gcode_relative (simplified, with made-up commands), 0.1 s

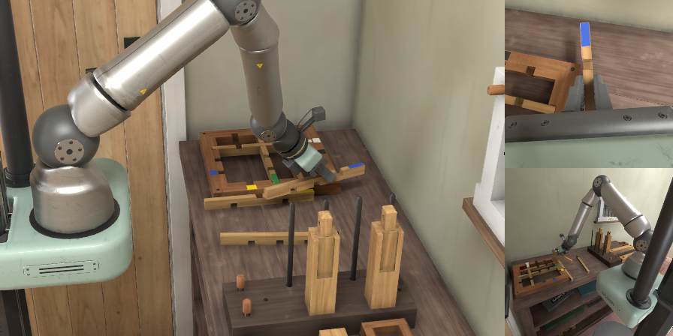R 581 237 74, 65 20 -73, 30 -96 0, 13. Base. Camera 157 -1336 1041, 14 85 -51, 99 -15 1

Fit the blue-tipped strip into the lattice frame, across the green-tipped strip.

G91 G1 X-6.2 Y7.8 Z0.0 A0.1 B0.1 C7.9 S0.5
